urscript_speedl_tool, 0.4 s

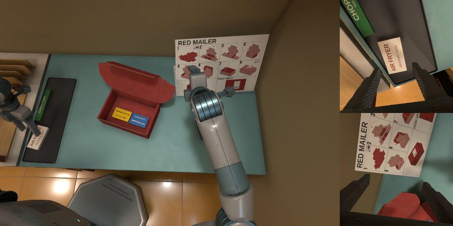R 84 666 365, -4 74 67, 11 67 -74, 115. L -643 867 234, -10 94 -34, 95 -2 -32, 70. Base. Camera 1759, 0 94 35, 100 0 0

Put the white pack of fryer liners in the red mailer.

speedl(in_tool([0.001, 0.000, 0.001, 0.00, 0.00, 0.00]), a=5) # right
rq_move(27) # right
speedl(in_tool([-0.004, -0.005, 0.004, -0.01, -0.01, -0.04]), a=5) # left
rq_move(117) # left
set_base([0.000, 0.000, 0.000])
